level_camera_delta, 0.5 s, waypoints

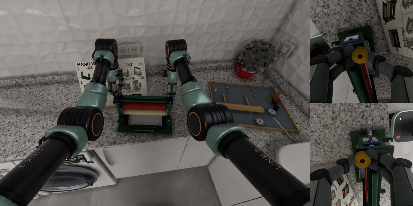R 80 520 526, 0 100 -1, -5 -1 -100, 19, tips 0 -19 144, 12 17 146, -12 18 146. L -189 520 537, 0 100 0, 32 0 95, 19, tips 0 18 144, 12 -20 146, -12 -17 146. Base. Head 0 49. Camera 756, 0 75 66, 100 0 0

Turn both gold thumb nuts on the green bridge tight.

R501499499501607500485t500515494i500489496m500488496 L500499499500606501485t500486496i500513496m500509497 B500500500 E499500
